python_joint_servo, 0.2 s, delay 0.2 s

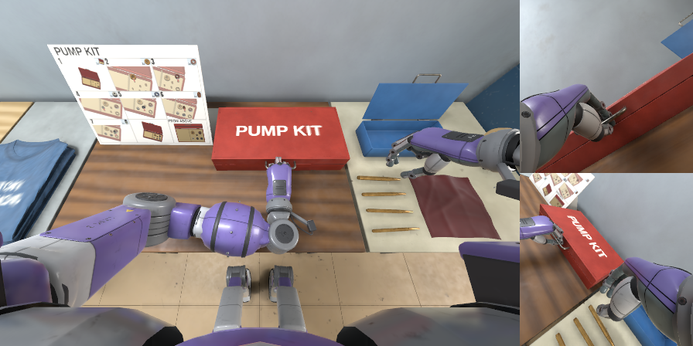R joints 33 118 -46 136 68 -12 25, 331 -331 975, 0 0 -100, 90 43 -1, 21, tips 15 29 125, 24 65 125, 6 65 125, -10 40 66. L joints 54 13 -102 101 -54 -99 98, 398 -63 852, 74 0 -68, -68 0 -74, 0, tips 15 -42 123, 24 -50 125, 6 -50 123, -10 -43 56. Torso joints 465. Base. Head 0 63. Camera 133 0 1332, 45 0 -89, 0 -100 0
right.servo_j([0.579, 2.065, -0.798, 2.372, 1.186, -0.214, 0.443])
right.gripper.move(0.021)
right.move_thumb(0.015, 0.029, 0.125)
right.move_index(0.024, 0.065, 0.125)
right.move_middle(0.006, 0.065, 0.125)
right.move_ring(-0.010, 0.040, 0.066)
left.servo_j([0.948, 0.221, -1.776, 1.771, -0.941, -1.720, 1.713])
left.gripper.move(0.000)
left.move_thumb(0.015, -0.042, 0.123)
left.move_index(0.024, -0.050, 0.125)
left.move_middle(0.006, -0.050, 0.123)
left.move_ring(-0.010, -0.043, 0.056)
torso.move(0.465)
base.move(0.000, 0.000, 0.000)
head.move(0.001, 1.099)

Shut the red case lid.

right.servo_j([0.577, 2.065, -0.796, 2.371, 1.187, -0.214, 0.442])
right.move_thumb(0.015, 0.028, 0.125)
left.servo_j([0.942, 0.221, -1.777, 1.789, -0.948, -1.735, 1.698])
left.gripper.move(0.016)
left.move_thumb(0.015, -0.031, 0.124)
left.move_index(0.024, -0.062, 0.125)
left.move_middle(0.006, -0.064, 0.125)
left.move_ring(-0.010, -0.040, 0.066)
